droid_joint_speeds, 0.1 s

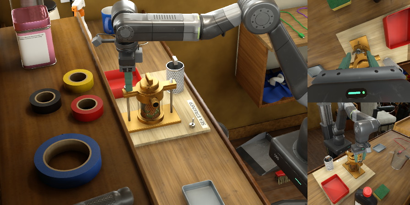R joints 18 42 44 0 94 2, 628 -252 1075, 0 0 -100, -35 -94 0, 48. Torso joints 396. Base. Camera 1020 1000 1959, -28 -75 -59, -93 37 -3

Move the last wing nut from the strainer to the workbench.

[0.00, 0.05, -0.04, 0.00, -0.01, -0.13, 0.56, 0.001, 0.000, 0.000, 0.00]
